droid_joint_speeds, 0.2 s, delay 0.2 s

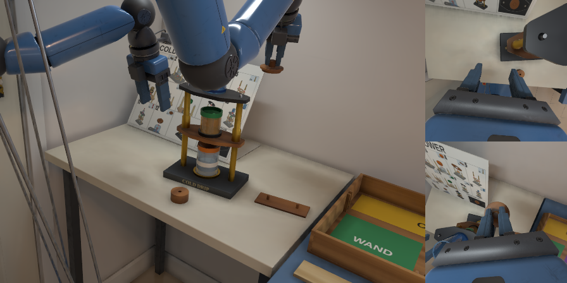R joints -3 24 97 13 -96 156, 645 -138 327, 41 25 -88, 52 -85 1, 16. L joints -26 -2 114 -6 -98 -160, 436 65 207, 26 -2 -97, -7 -100 0, 60. Torso joints 798. Base. Camera -289 -592 540, 76 50 -40, 58 -81 8

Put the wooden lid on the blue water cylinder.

[-0.21, -0.29, 0.72, 0.06, -0.38, 0.11, 1.00, 0.00, 0.00, 0.00, 0.00, 0.00, 0.00, 0.36, 0.000, 0.000, 0.000, 0.00]
